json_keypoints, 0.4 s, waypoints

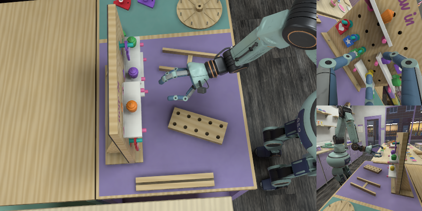R 581 -145 255, 95 19 -24, 29 -82 49, 74, tips 0 -45 147, 39 22 146, -39 22 147. Base. Camera 573 342 1368, 3 -35 -94, -100 6 -6
{"arm": {"points": [466.6, -167.7, 283.3, 567.6, -106.7, 231.6, 594.3, -183.6, 277.7], "thumb": [0.0, -44.6, 146.7], "index": [38.9, 22.5, 146.4], "middle": [-38.8, 22.4, 147.0]}, "base": [0.0, 0.0, 0.000]}

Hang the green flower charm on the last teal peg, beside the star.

{"arm": {"points": [425.0, -203.6, 354.3, 511.7, -132.1, 291.3, 552.5, -203.8, 336.0], "thumb": [0.0, -44.8, 146.7], "index": [38.6, 22.8, 147.1], "middle": [-39.2, 22.7, 147.0]}}
